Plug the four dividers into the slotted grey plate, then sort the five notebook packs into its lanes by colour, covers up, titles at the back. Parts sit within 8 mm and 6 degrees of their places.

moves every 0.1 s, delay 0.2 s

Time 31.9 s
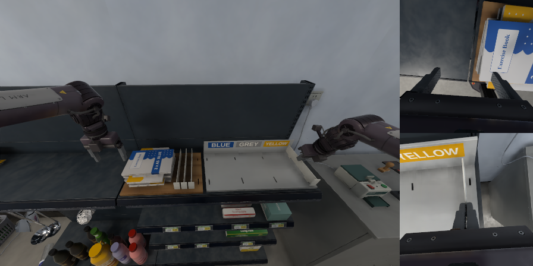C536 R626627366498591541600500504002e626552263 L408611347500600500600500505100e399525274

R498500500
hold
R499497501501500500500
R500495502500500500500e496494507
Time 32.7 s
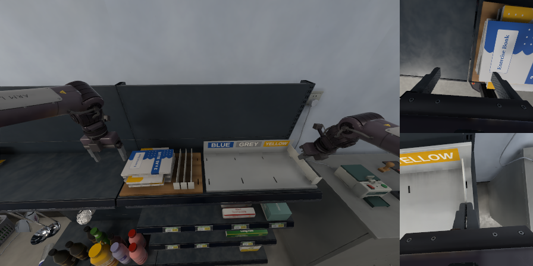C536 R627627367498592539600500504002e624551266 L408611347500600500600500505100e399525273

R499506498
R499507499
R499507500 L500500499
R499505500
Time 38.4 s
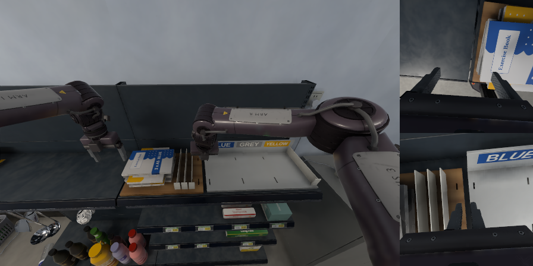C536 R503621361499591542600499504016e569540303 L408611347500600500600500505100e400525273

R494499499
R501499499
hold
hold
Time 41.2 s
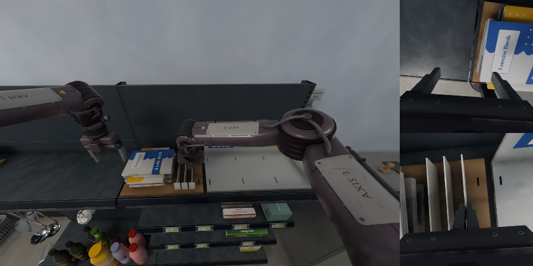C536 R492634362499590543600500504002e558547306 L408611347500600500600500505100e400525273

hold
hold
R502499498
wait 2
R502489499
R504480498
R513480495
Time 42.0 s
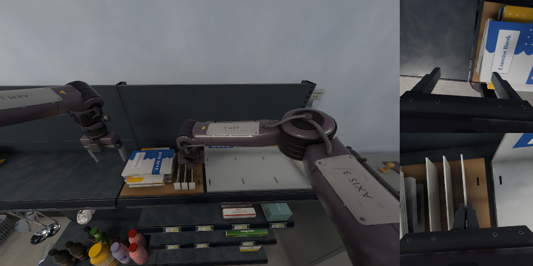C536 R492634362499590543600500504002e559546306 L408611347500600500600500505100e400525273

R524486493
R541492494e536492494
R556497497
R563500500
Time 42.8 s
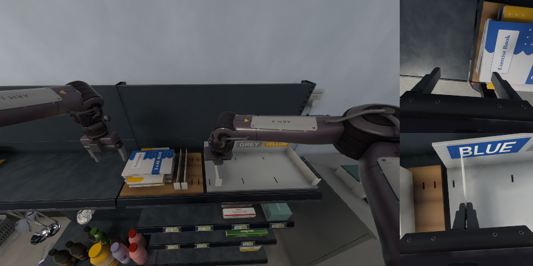C536 R527627361498590543600500504002e593542296 L408611347500600500600500505100e399525273

R563499500
R564500500
R564500501
R562500501
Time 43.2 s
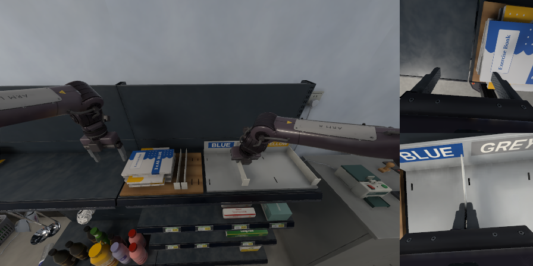C536 R555627362498590543600500504002e612545282 L408611347500600500600500505100e399525273

R558500501e518506477
R545501503
R530501505
R514501503
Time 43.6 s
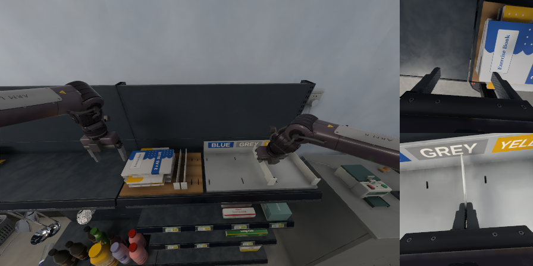C536 R581628363498590543600500504002e621548270 L408611347500600500600500505100e399525273

R504499501
hold
hold
R499499498
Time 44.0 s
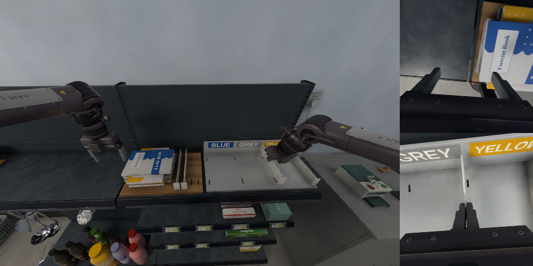C536 R587628364499590543600500504002e622549269 L408611347500600500600500505100e399525273

hold
R498499498
hold
R498499499
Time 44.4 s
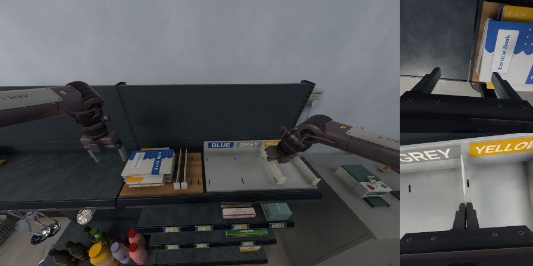C536 R587628364499590543600500504002e622549270 L408611347500600500600500505100e399525273

hold
hold
hold
R505504500499499500500
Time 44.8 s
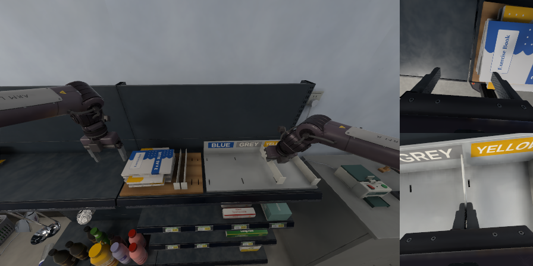C536 R587628364499590543600500504002e622549270 L408611347500600500600500505100e399525273

R509509502
R506509502
R501507500
R500505499
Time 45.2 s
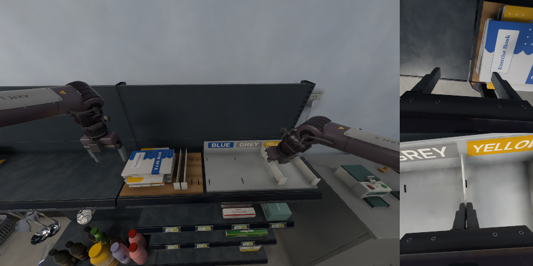C536 R589631365498591542600500505002e622550271 L408611347500600500600500505100e399525273

R499506498
R499506498
R500505499
hold
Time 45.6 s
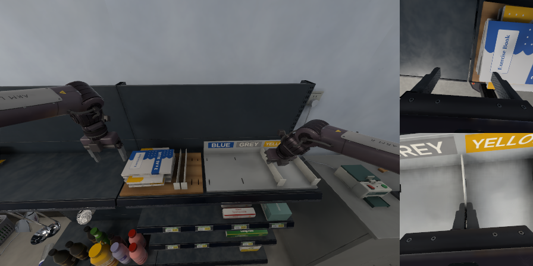C536 R589634365498591542600500504002e622551271 L408611347500600500600500505100e399525273

R500502498
hold
hold
R500499499500500500500
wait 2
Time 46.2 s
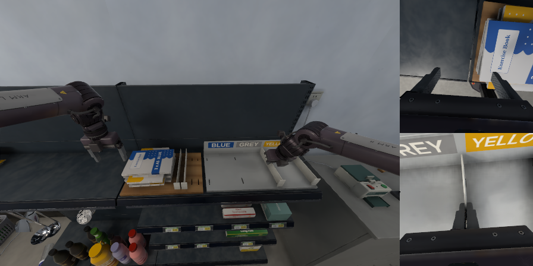C536 R589635366498590543600500504002e622551271 L408611347500600500600500505100e399525273

hold
R500499499500500500514
hold
hold
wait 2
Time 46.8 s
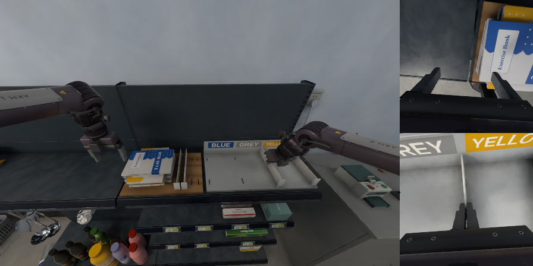C536 R589635366498590543600500504002e622551271 L408611347500600500600500505100e399525273

hold
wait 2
R499488498499500500500
R498476497
R494470497
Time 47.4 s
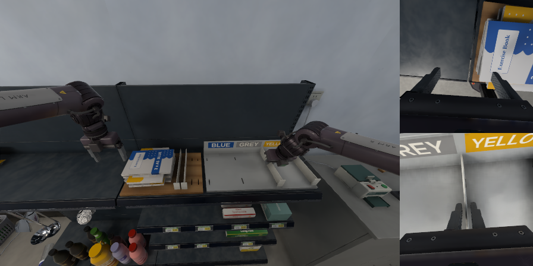C536 R589634366498591542600500504016e622550271 L408611347500600500600500505100e399525273

R487472497
R468481498
R449492497
R439498497e475488530
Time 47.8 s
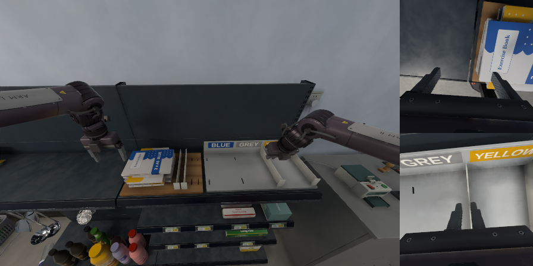C536 R584622365498591542600500504016e620547272 L408611347500600500600500505100e399525273

R436499497e470487532
R436499496e467491532
R436499496e463493532
R437500495e458494532
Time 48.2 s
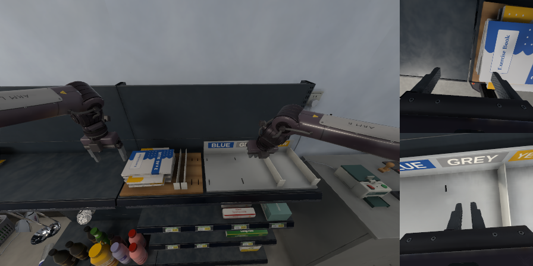C536 R558621364498591542600500504016e608542285 L408611347500600500600500505100e399525273

R437499496e455497530
R437500496e451498527
R437500497501500500500e448500524
R437499497e445500520
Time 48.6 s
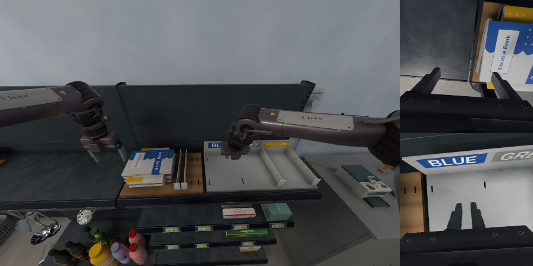C536 R533621363499591542600500504016e594540295 L408611347500600500600500505100e399525273

R438499496e444501515
R440499496e445503510
R446500496
R458500496
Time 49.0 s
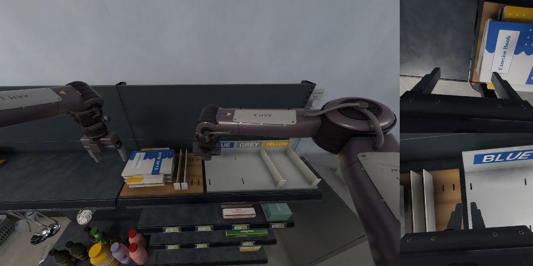C536 R505622362499591542600499504016e571540303 L408611347500600500600500505100e399525273

R472499497
R487498498
hold
hold
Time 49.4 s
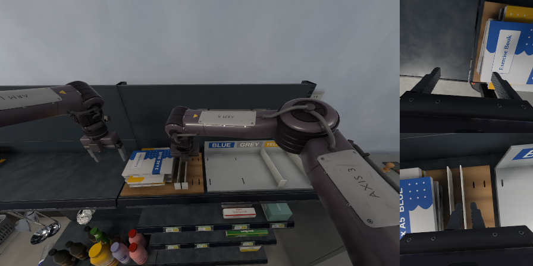C536 R484622361499591542600499504016e552541304 L408611347500600500600500505100e400525273

hold
hold
hold
hold
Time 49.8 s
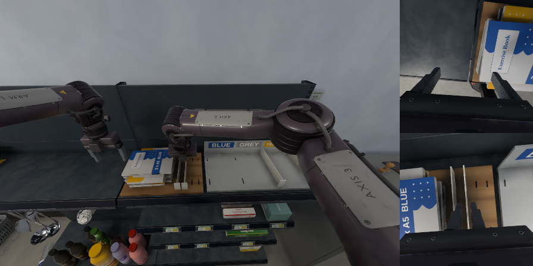C536 R484622361499591542600500504016e552541304 L408611347500600500600500505100e399525273

R503499499
hold
hold
hold
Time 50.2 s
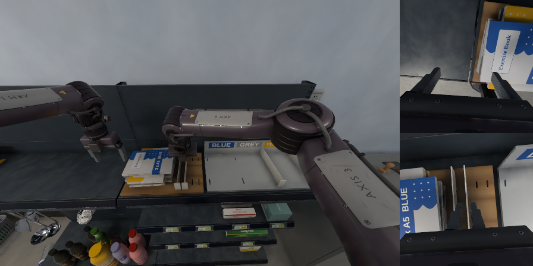C536 R484622361499591542600499504016e552541304 L408611347500600500600500505100e400525273

hold
R500508500
R500517501
R501520501500501501500
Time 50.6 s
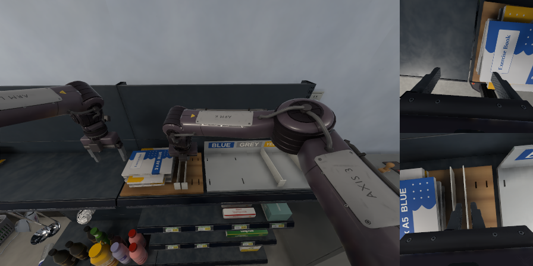C536 R484622361499591542600500504016e552542305 L408611347500600500600500505100e400525273

R502519500
R502518499500500500500
R502515499
R501509498
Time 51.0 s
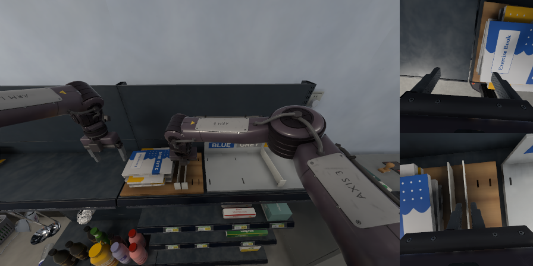C536 R484631362498591542600500503016e551547306 L408611347500600500600500505100e400525273

hold
hold
R501499498500500500484
hold
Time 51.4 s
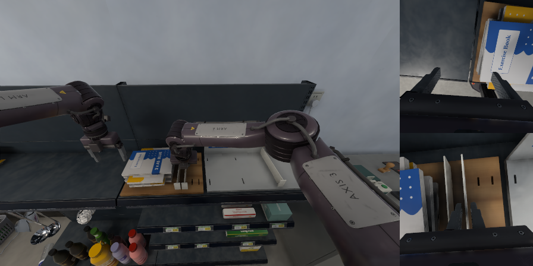C536 R484635362499591542600500504016e551548306 L408611347500600500600500505100e400525273

hold
R502499499
hold
hold
hold
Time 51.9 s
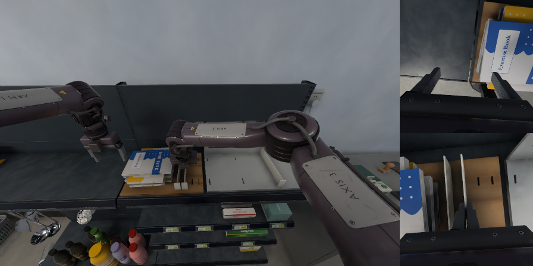C536 R484634362499591542600500504002e551548306 L408611347500600500600500505100e400525273

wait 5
R502489498
R504480498
R511480495
R522485493
R539491494e535491498
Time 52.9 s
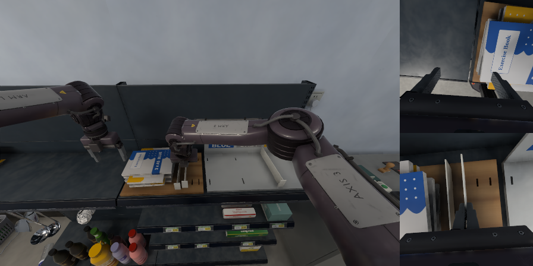C536 R485629361498591542600500504002e554545305 L408611347500600500600500505100e400525273

R554497497e547493495
R562501499e552498492
R563501500e553501488
R563500500e550500484
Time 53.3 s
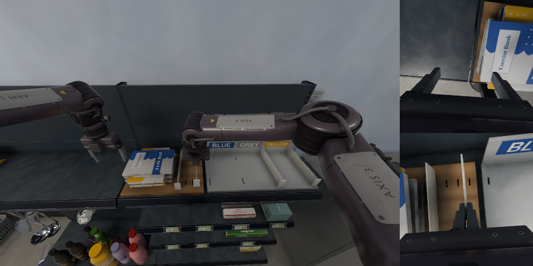C536 R501626360498591542600500504002e568542304 L408611347500600500600500505100e400525273

R562501500
R559501500
R556501501
R545501503
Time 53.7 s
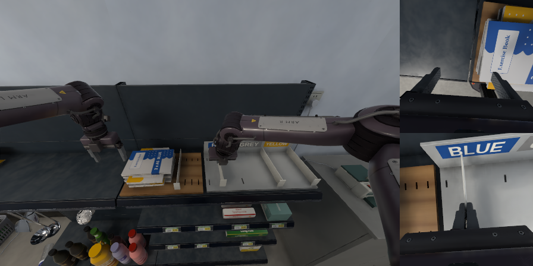C536 R531627361498591542600500504002e596543294 L408611347500600500600500505100e399525273

R531502505
R515501504
hold
R499499498
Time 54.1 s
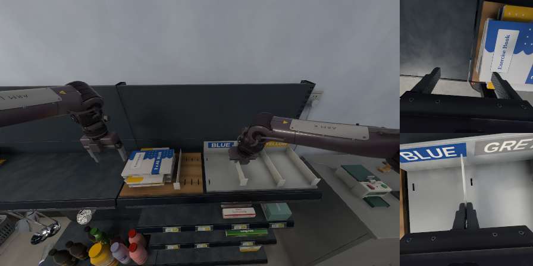C536 R548628363498591542600500504002e605545288 L408611347500600500600500505100e399525273

hold
hold
hold
R505504501
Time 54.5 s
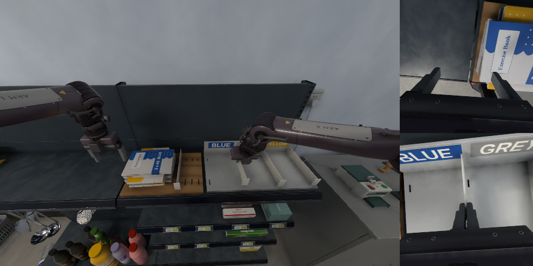C536 R549628363499591542600500504002e606544288 L408611347500600500600500505100e399525273

R508508503
R506508502
R502506500e498501502
R500506498501500500500e497501503
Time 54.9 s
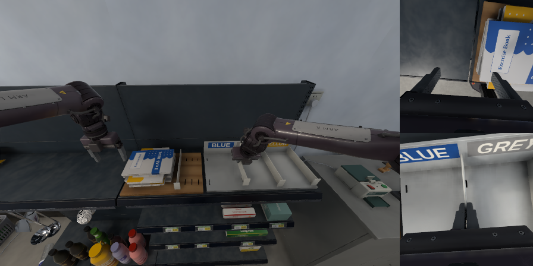C536 R550631364499591542600500504002e606546288 L408611347500600500600500505100e399525273

R499506498e497502503
R500506498
R501505499
hold
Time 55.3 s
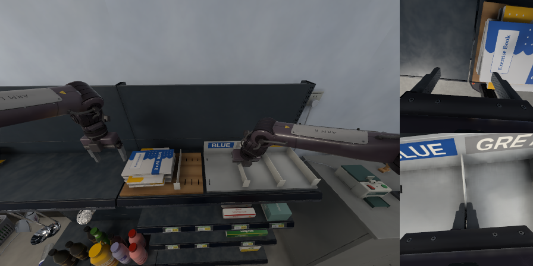C536 R550634364498590543600500504002e606546289 L408611347500600500600500505100e399525273

R500501499
hold
hold
R501499499500500500500
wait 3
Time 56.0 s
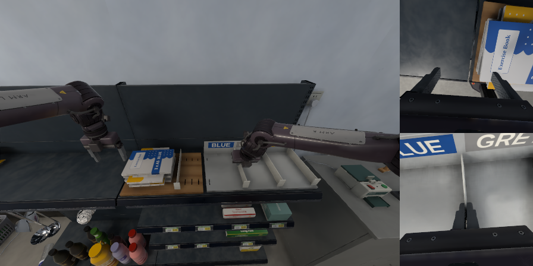C536 R551634364499591542600500504002e606546289 L408611347500600500600500505100e399525273

R500499498500500500514
hold
hold
hold
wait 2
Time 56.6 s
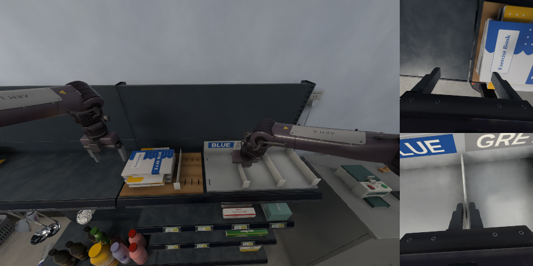C536 R551634364499591542600500504016e606546289 L408611347500600500600500505100e399525273

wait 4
R499500499
hold
hold
R500488499
R500476498
